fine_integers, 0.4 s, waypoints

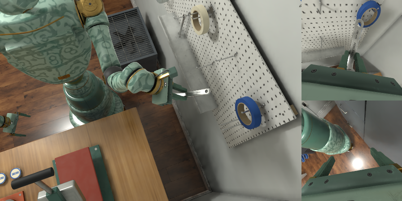R 193 -375 770, 11 46 -88, 89 -45 -12, 110. L 535 447 1455, 26 71 -65, 92 -39 -6, 21. Camera 779 243 2252, -31 11 -95, 33 94 0
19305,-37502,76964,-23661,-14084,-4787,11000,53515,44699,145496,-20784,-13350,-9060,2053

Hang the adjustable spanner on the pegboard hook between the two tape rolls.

19302,-37512,76968,-23662,-14085,-4789,11000,47633,49859,147921,-18057,-17368,-7444,0
